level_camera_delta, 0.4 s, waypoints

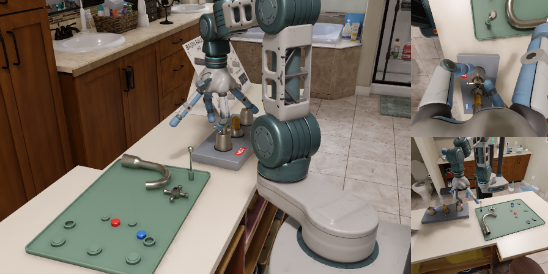R 27 450 1053, 0 100 0, -37 0 93, 36, tips 0 -28 157, 123 0 139, 0 27 157, -123 0 139. Base. Camera 589, 0 43 90, 100 1 0

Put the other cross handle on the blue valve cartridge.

R422508368499490500500t500500500i500500499m500500500r499500500 B500500500
